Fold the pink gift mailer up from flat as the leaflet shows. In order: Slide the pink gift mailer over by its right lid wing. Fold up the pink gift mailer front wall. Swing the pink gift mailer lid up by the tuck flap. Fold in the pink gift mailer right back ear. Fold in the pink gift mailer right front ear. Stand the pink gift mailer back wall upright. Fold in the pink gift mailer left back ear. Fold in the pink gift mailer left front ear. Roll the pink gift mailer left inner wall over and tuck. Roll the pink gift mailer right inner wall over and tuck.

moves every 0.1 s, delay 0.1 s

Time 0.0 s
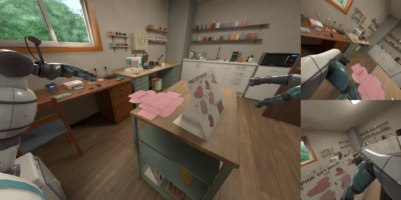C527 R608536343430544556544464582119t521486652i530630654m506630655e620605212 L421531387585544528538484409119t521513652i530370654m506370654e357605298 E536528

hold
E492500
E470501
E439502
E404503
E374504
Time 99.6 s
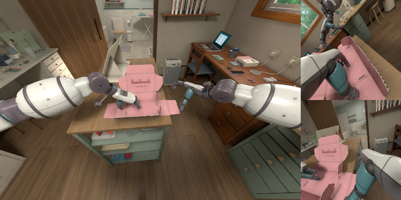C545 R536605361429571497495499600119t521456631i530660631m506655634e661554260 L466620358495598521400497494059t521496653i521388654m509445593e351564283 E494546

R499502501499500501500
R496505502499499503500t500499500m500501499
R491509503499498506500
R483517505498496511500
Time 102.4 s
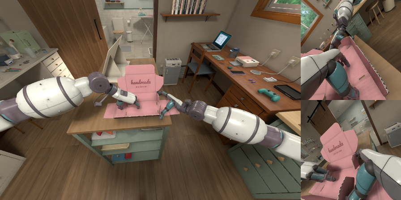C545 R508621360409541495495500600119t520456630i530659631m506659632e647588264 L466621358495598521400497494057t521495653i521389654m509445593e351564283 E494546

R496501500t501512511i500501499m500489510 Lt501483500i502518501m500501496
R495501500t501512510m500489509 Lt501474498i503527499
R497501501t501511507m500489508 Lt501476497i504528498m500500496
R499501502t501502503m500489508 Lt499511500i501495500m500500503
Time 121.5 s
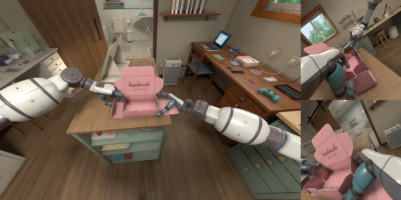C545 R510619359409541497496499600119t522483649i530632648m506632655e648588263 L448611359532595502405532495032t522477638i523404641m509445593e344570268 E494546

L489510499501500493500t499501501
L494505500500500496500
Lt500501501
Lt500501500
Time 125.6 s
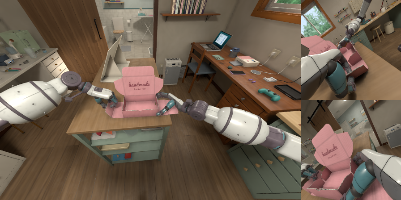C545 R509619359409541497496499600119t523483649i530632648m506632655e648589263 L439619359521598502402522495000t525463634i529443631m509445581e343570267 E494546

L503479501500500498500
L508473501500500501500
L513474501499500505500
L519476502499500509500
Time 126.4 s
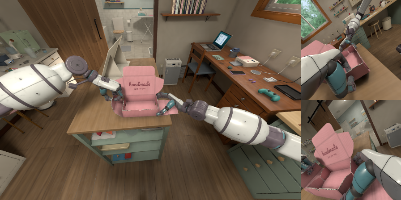C545 R509620359409541496495499600119t523483649i530632648m506632655e648588263 L450604360506600501400506495000t525462634i529444632m509444579e347563277 E494546

L533497503498500518500
L533501503498500518500t501484491i503514488
L531504503499500517500
L521503502499500511500
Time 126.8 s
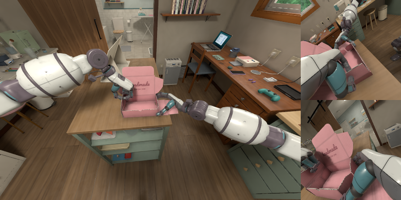C545 R509620359409541496495499600119t523483649i530632648m506632655e648588263 L461603360481598499402481495000t525463634i529444632m509444578e358557292 E494546

hold
L504501500500500500500
hold
hold
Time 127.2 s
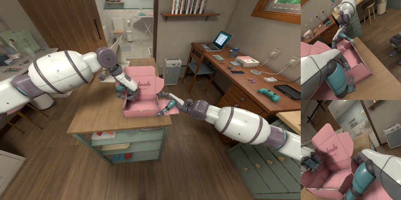C545 R510619360409541496496499600119t522483649i530632648m506632655e649587263 L464604360473596499404473494000t525463635i529444632m509444578e363555299 E494546

hold
Lt500489494i503512492
Lt502493503i498497509m500501502
Lt497517517i494465524m500502505
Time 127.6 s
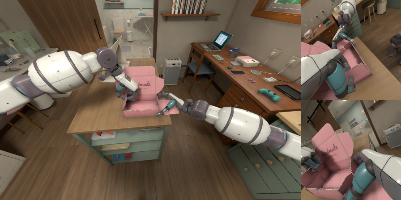C545 R510620360409541497496499600119t522483649i530632648m506632655e648587263 L464604360473596500404473494000t525464635i529444633m509444579e363555299 E494546

Lt495539518i492445523m500501510
Lt495544513i494444512m500501511
Lt493533502i499462499m500500509
Lt500516498i500478496
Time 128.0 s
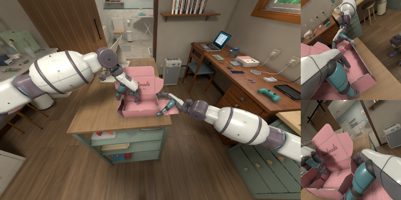C545 R510620359409541497496499600119t523483649i530632648m506632655e648588263 L465604360474597499404474495066t520503654i521387657m509446590e363555299 E494546

Lt502508498i500488497
L500500501i500493498
Lt502501500
hold
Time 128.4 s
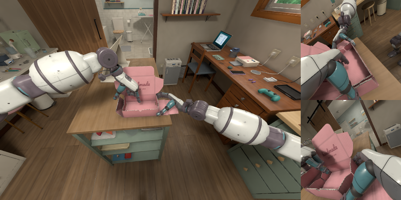C545 R510620359409541497496499600119t523483649i530632648m506632655e648589263 L465604360474597499403474495085t521514652i521371653m509446593e363556299 E494546

Lt500499500i500501500
L498497500500500499500t500495501i500504501
L496493499500500498500t500499501i500507502
L491486499500500495500i499509501
L487480498500500492500i500511501e485495485
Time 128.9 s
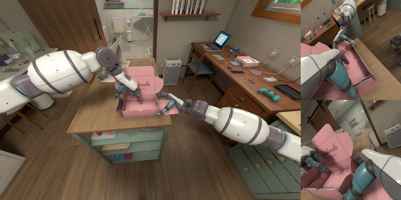C545 R509620359409541497496499600119t523483649i530632648m506632655e648588263 L464602360476597499403476495081t521512652i522374654m509446593e362555298 E494546

L484474498501500490500i500511500e481494481
L481473497501500489500i500510500e481495479
L478477497501500489500i500510500
L473483498500500489500i500511500
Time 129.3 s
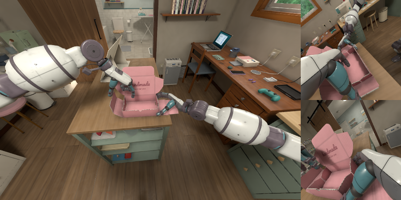C545 R510619359409541497496499600119t523483649i530632648m506632655e648588263 L459593359488599500401488495075t522513652i522388655m509446593e355553291 E494546

L467493497500500489500i500511500
L461500498500500489500i500511500
L458505497500500489500i500511500e478506463
L457506497500500489500t500493502i500501500e480504464
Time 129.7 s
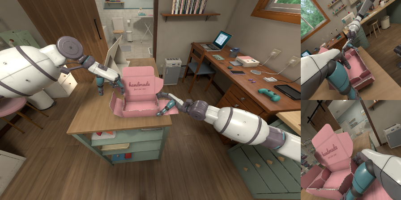C545 R509620359409541497496499600119t523483649i530632648m506632655e648588263 L447588359503600501400503495069t522513652i521402655m509446593e346555279 E494546

L456506497501500489500t500481503i501510498m500500498e482504465
L457507497500500489500t500494501i500502500m500500501e485506467
L461511498500500489500t500496499i500504500m500500501e488506471
L467515498500500489500t500499499i500500501
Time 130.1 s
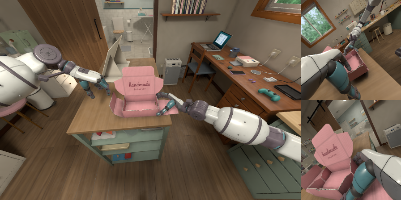C545 R509620359409541497496499600119t523483649i530632648m506632655e648588263 L430590358519598501402519495051t522500655i522411654m509446592e338557265 E494546

L475522498500500490500t500493499i500502500
L483525499501500491500t500491500
L493528500501500493500t500490500
L500529500500500495500t500489500
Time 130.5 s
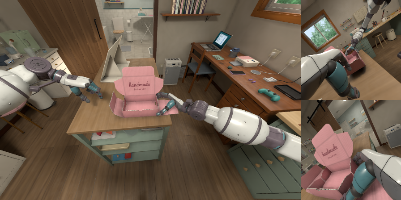C545 R509620359409541497496499600119t523483649i530632648m506632655e648588263 L420598357533594502406533496047t522496653i522411655m509446593e336561257 E494546

L507528501t500488500
L510526501t500488500e503508503
L508517501t500488500
Lt500497500i501504500
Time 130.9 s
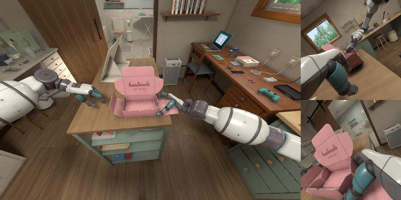C545 R509619359409541497496499600119t523483649i530632648m506632655e648588263 L421609357538593502407538496034t522483653i522411654m509446593e337566256 E494546

Lt501485498i503517497m500500497
L500500500t500499500i500499500m499500500
Lt500497500
Lm500500502
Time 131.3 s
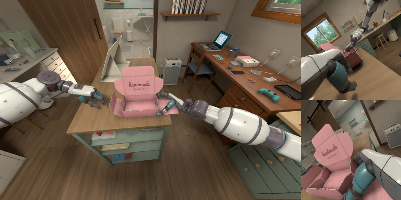C545 R509619359409541497496499600119t523483649i530632648m506632655e648588263 L422611357537593502407537496017t522471653i524421653m509446591e337566257 E494546

hold
L501499501
hold
hold
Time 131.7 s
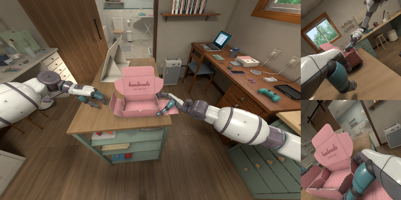C545 R509619359409541497496499600119t523483649i530632648m506632655e648588263 L422610357537593502407537496024t522473653i522411654m509446593e337566257 E494546

hold
L508501501
L517502502
L523503502
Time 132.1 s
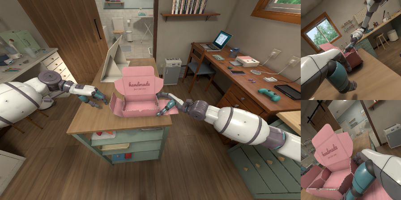C545 R509619359409541497496499600119t523483649i530632648m506632655e648588263 L425610358537593502407537495024t522473653i522411654m509446593e337567257 E494546

L523503502500500499500
L522500502500500496500
L521498502501500494500e504507503
L521498502501500492500e504507503
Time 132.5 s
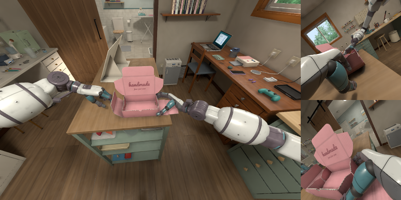C545 R509619359409541496496499600119t523483649i530632648m506632655e648588263 L434611358540592502409540496024t522473653i522411654m509446593e340570260 E494546

L521498501501500492500
L521497501500500492500
L521494502501500492500
L521494502501500493500
